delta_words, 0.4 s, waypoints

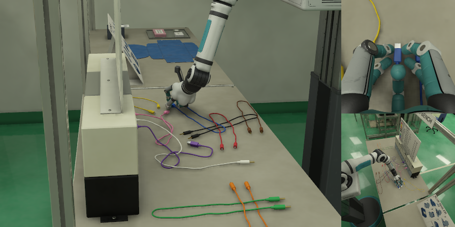R 17 698 1992, -35 66 67, 77 61 -20, 28, tips 0 -25 147, 23 -8 147, 12 16 147, 13 -17 93, -19 -7 146. Base. Camera 716, 0 35 94, 100 0 0

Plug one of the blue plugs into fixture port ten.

R down 7 open 1t500500500i500500500m497503501r500500500l499503502 B500500500
